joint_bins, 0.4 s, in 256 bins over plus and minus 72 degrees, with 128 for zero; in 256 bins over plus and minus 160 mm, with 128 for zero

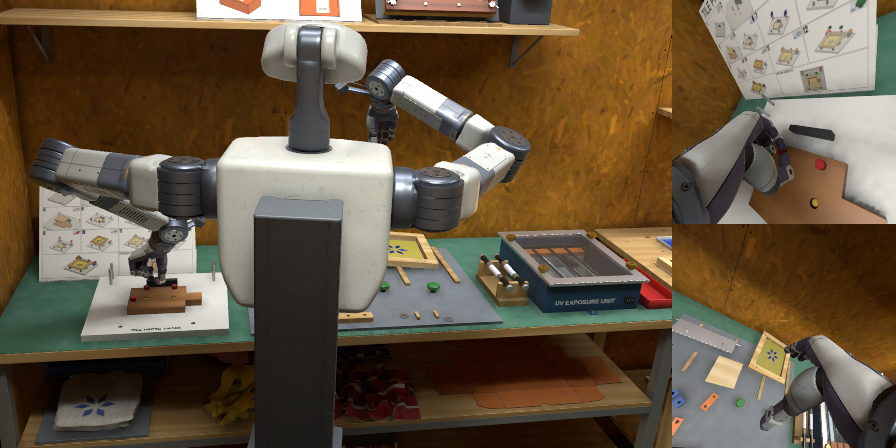R joints 91 33 -67 97 -119 94 -124, 612 -125 405, 0 0 -100, 100 0 0, 96, tips 15 -12 123, 21 106 124, 4 106 125, -13 107 122, -28 104 102. L joints 86 64 -124 106 37 -70 122, 493 425 57, 0 0 -100, -56 -83 0, 0, tips 17 -37 107, 19 -57 108, 6 -43 74, -10 -40 66, -21 -39 59. Torso joints 822. Base. Camera -1139 -86 869, 93 3 -36, 4 -100 4

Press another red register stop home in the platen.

128 128 128 128 128 128 128 255 128 128 128 128 128 128 128 128 128 128 128 128 128 128 128 125 132 132 127 127 130 124 0 128 125 127 128 130 128 128 128 128 128 128 128 128 128 128 127 128 128 128
